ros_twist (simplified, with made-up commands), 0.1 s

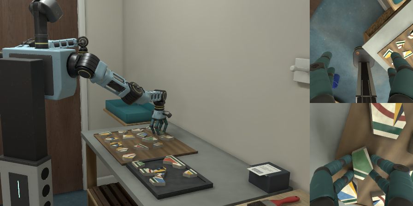R 554 -426 28, 0 0 -100, -93 36 0, 35, tips 19 -26 131, 19 25 131, -19 25 131, -19 -24 131. L 511 54 327, 0 0 -100, 0 -100 0, 112, tips 19 66 131, 19 -66 131, -19 -66 131, -19 66 131. Base. Camera -1296 -1051 636, 92 33 -22, 34 -94 2

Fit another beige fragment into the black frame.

right_twist: {linear: {x: 0.000, y: 0.000, z: 0.000}, angular: {x: 0.00, y: 0.00, z: 0.00}}
right_gripper: {position: 0.036}
right_thumb: {thumb_x: 0.000, thumb_y: 0.000, thumb_z: 0.000}
right_index: {index_x: 0.000, index_y: 0.000, index_z: 0.000}
right_middle: {middle_x: 0.000, middle_y: 0.000, middle_z: 0.000}
right_ring: {ring_x: 0.000, ring_y: 0.000, ring_z: 0.000}
left_twist: {linear: {x: 0.000, y: 0.000, z: 0.000}, angular: {x: 0.00, y: 0.00, z: 0.00}}
left_gripper: {position: 0.112}
left_thumb: {thumb_x: 0.000, thumb_y: 0.000, thumb_z: 0.000}
left_index: {index_x: 0.000, index_y: 0.000, index_z: 0.000}
left_middle: {middle_x: 0.000, middle_y: 0.000, middle_z: 0.000}
left_ring: {ring_x: 0.000, ring_y: 0.000, ring_z: 0.000}
cmd_vel: {linear: {x: 0.000, y: 0.000}, angular: {z: 0.00}}
